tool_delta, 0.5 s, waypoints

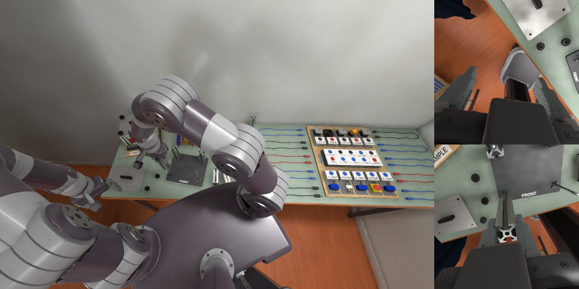R -247 675 306, 0 100 -1, 98 0 -18, 29. L -439 672 147, -1 100 1, 79 0 61, 94. Base. Camera 888, 0 87 50, 100 0 0

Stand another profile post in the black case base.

R501500580500499500491 L500501500 B500500500
